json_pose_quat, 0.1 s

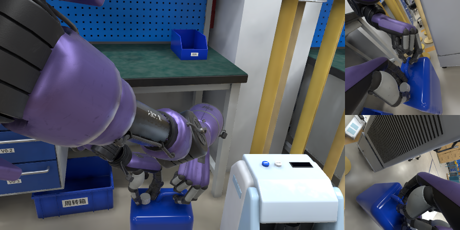R 765 -231 407, -11 48 -87, -73 -63 -26, 13, tips 26 61 217, 41 103 219, 10 99 218, -17 75 98, -39 73 89. L 685 -114 388, 0 1 -100, -96 28 0, 37, tips 27 -50 218, 43 -112 220, 11 -113 220, -17 -71 109, -38 -70 97. Camera -82 -648 1249, 78 43 -46, 51 -86 6
{"right": {"position": [0.765, -0.231, 0.407], "rotation": [0.206, -0.892, 0.375, 0.148], "gripper": 0.013, "thumb": [0.026, 0.061, 0.217], "index": [0.041, 0.103, 0.219], "middle": [0.010, 0.099, 0.218], "ring": [-0.017, 0.075, 0.098], "little": [-0.039, 0.073, 0.089]}, "left": {"position": [0.685, -0.114, 0.388], "rotation": [0.004, -0.600, 0.800, 0.004], "gripper": 0.037, "thumb": [0.027, -0.050, 0.218], "index": [0.043, -0.112, 0.220], "middle": [0.011, -0.113, 0.220], "ring": [-0.017, -0.071, 0.109], "little": [-0.038, -0.070, 0.097]}}

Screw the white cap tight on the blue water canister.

{"right": {"position": [0.764, -0.231, 0.404], "rotation": [0.205, -0.893, 0.372, 0.145], "gripper": 0.000, "thumb": [0.027, 0.094, 0.205], "index": [0.038, 0.083, 0.211], "middle": [0.010, 0.090, 0.215], "ring": [-0.018, 0.075, 0.098], "little": [-0.038, 0.073, 0.089]}, "left": {"position": [0.685, -0.114, 0.389], "rotation": [-0.001, -0.604, 0.797, -0.001], "gripper": 0.041, "thumb": [0.027, -0.047, 0.217], "index": [0.043, -0.115, 0.219], "middle": [0.011, -0.116, 0.219], "little": [-0.037, -0.069, 0.098]}}
